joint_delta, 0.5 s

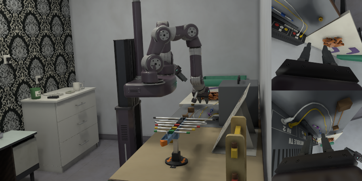R joints -31 21 53 104 -52 -45 6, 310 104 135, 11 71 -70, -98 20 5, 32. L joints 101 8 51 98 79 43 -142, 137 565 213, 62 30 -73, -49 87 -6, 40. Torso joints 743. Base. Camera 437 -1891 535, -27 95 -16, 96 26 -6

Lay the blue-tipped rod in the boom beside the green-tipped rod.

R341681394289512592607500 L514501513484501513453500
